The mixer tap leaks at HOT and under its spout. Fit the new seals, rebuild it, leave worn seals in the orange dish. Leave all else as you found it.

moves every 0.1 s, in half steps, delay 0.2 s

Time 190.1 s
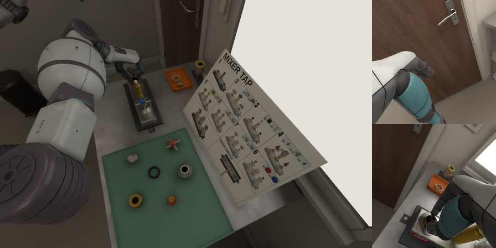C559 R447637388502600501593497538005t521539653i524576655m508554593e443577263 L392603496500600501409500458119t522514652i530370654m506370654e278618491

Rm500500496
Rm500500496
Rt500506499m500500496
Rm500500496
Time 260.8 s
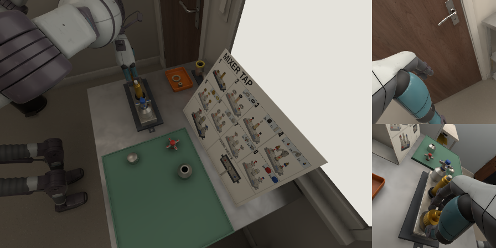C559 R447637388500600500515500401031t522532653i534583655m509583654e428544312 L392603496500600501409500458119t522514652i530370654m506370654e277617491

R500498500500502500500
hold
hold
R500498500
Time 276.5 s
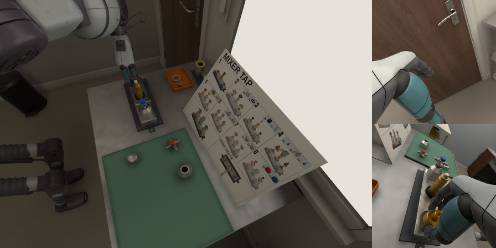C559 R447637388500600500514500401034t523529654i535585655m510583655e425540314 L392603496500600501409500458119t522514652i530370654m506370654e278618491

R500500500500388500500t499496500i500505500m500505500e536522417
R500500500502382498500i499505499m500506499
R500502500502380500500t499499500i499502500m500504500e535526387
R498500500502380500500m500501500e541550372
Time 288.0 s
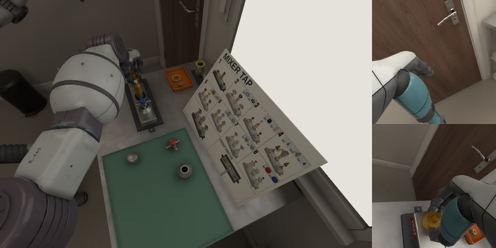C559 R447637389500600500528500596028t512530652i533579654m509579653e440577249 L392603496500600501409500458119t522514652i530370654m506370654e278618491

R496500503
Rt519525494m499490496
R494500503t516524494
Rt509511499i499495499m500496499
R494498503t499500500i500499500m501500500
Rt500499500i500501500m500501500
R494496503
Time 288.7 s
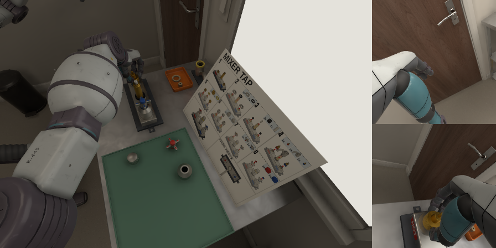C559 R448637389500600500530500595029t512530652i534580654m508579653e440577249 L392603496500600501409500458119t522514652i530370654m506370654e278618491

R496488501t502500500i500501500m500501500
R498474500t502500500i500502500m500501500e497480505
R498446500t503497500i500506500m500505500e494468501
R498416500t507493500i500510500m501511500e492460501
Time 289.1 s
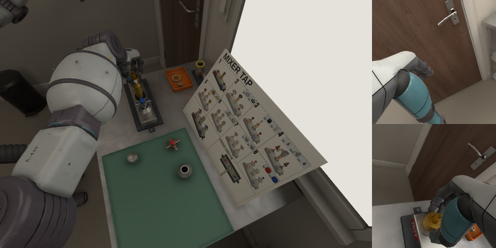C559 R447636389500600500531500595034t511527652i534581654m508582654e440575249 L392603496500600501409500458119t522514652i530370654m506370654e277618491

R500406500t507491501i500512501m501513501e492462501
R502418500t506491501i500512501m501513501e492464503
R503442493498502500500t503496501i500508500e493474497
R506464487498508500500m500504500e493480491
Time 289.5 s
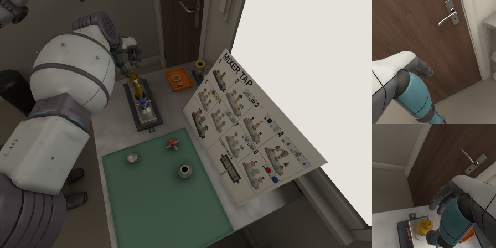C559 R447620389500600500532500595053t518520653i534593655m509593654e439568249 L392603496500600501409500458119t522514652i530370654m506370654e277618491

R516478473500518500500t501500500e490486477
R527486453500528500500e486488460
R535488438500536500500e482488448
R538496429500540502500e479490445
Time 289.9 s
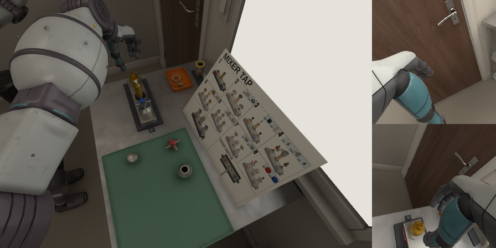C559 R448614386500600499537500593062t520517653i534598654m509599655e437565247 L392604496500600501409500459119t522514652i530370654m506370654e278618491

R539498427500540500500i500501500
R539500429500540500500
R539502429498540500500
R539502429498542500500e481496458
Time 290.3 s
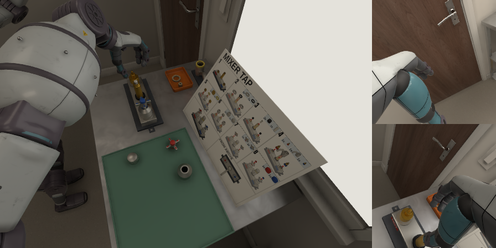C559 R456612373499600500560500580062t521517653i534599654m509599655e433563236 L392603496500600501409500459119t522514652i530370654m506370654e278618491

R539500429498542498500e482496460
R539500429498542498500e482496464
R539502429498540500500e483498466
R539504429498540500500e487510468
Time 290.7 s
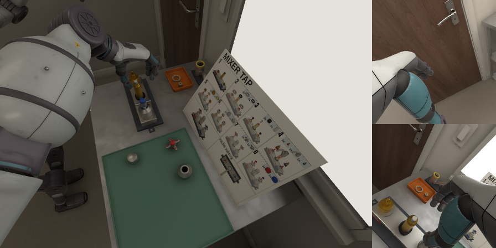C559 R464612358499600500581500559062t521517653i534599654m509599655e430563227 L392603496500600501409500459119t522514652i530370654m506370654e278618491

R539506429498540500500e493530471
R539508429498542500500
R539510429498542500500
R538512431498542498500
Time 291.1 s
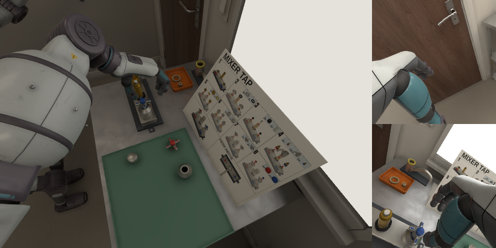C559 R473613342499600501595501530062t521517653i534599654m509599655e426568219 L392603496500600501409500458119t522514652i530370654m506370654e278618491

R536518432498540498500e491508483
R536524434498540500500e491506481
R538528433498540500500e494508487
R538530433498542500500e496512488
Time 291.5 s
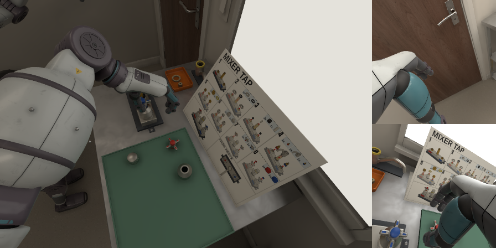C559 R480615329500600501600500505062t521517653i534599654m509599655e425569215 L392603496500600501409500459119t522514652i530370654m506370654e278618491

R538532435498542500500e496512488
R536532436498542500500e496510490
R536532434498540500500e499512496
R536530434498540498500e499510496
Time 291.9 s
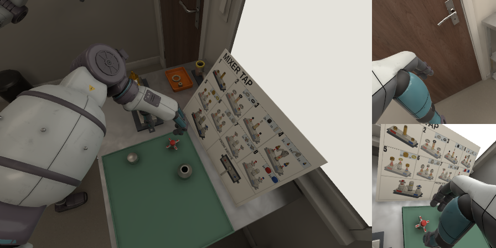C559 R488622314499600501596501473062t521517653i534599654m509599655e423572212 L392603496500600501409500458119t522514652i530370654m506370654e278618491

R538532433498540498500e499512494
R536534436498542500500e502512498
R535532440498540500500e502504502
R530526447500534500500e500496502
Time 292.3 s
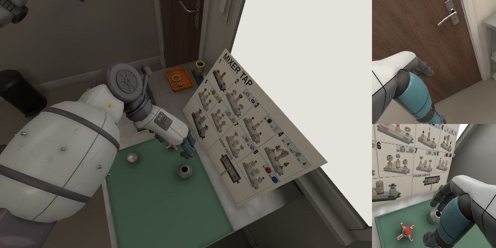C559 R495627302500600501586500450062t521517653i534599654m509599655e423574210 L392603496500600501409500458119t522514652i530370654m506370654e278618491

R522520460500526500500
R516512473498518500500
R508508487
hold
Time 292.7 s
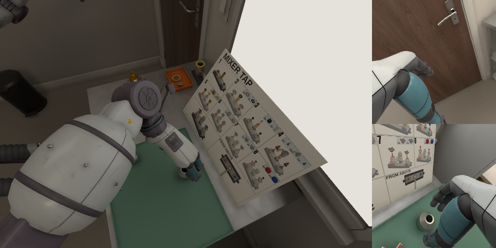C559 R501633291499600501570501429062t521517653i534599654m509599655e423575210 L392603496500600501409500459119t522514652i530370654m506370654e278618491

R500500498500500498500
hold
hold
hold
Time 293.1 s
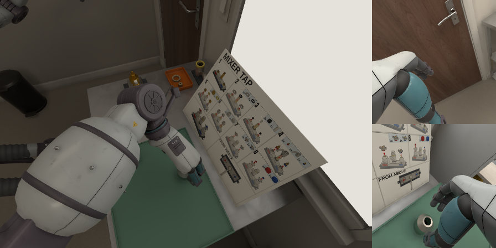C559 R502633289500600500569500428062t521517653i534599654m509599655e423575210 L392603496500600501409500458119t522514652i530370654m506370654e278618491

R500500502
R500498500
hold
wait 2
R504514499
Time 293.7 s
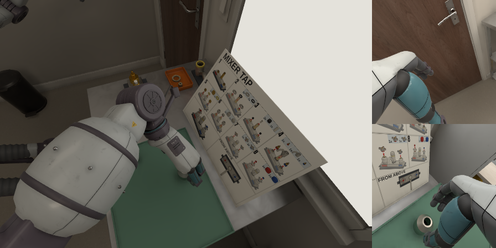C559 R502633289500600500569500427062t521517653i534599654m509599655e423575210 L392603496500600501409500458119t522514652i530370654m506370654e278618491

R506532501
R506554499500500502500
R504566499e504518501
R502556500e505514503
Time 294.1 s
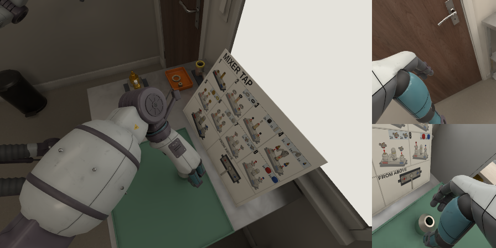C559 R503639289500600500569500428062t521517653i534599654m509599655e424577211 L392603496500600501409500458119t522514652i530370654m506370654e278618491

R500536500e502508502
R498516500
hold
R500500500
